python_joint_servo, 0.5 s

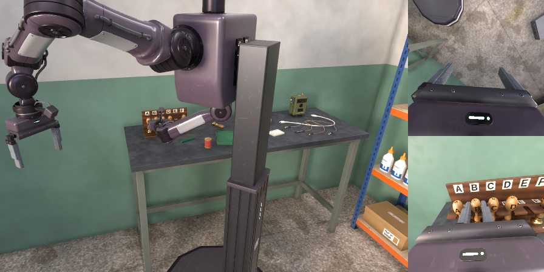R joints 3 0 -22 63 64 2 -157, 544 -313 95, 72 -68 -14, -69 -73 0, 23. L joints -14 113 -3 111 -64 14 117, 382 448 282, 0 0 -100, 0 100 0, 110. Torso joints 871. Base. Camera -372 871 684, 42 -81 -42, -88 -47 2
right.servo_j([0.055, -0.008, -0.389, 1.096, 1.121, 0.032, -2.746])
right.gripper.move(0.023)
left.servo_j([-0.252, 1.975, -0.056, 1.942, -1.126, 0.249, 2.039])
left.gripper.move(0.110)
torso.move(0.871)
base.move(0.000, 0.000, 0.000)

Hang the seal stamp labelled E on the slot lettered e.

right.servo_j([0.044, -0.012, -0.395, 1.108, 1.131, 0.034, -2.751])
right.gripper.move(0.038)
left.servo_j([-0.251, 1.975, -0.057, 1.942, -1.126, 0.249, 2.039])
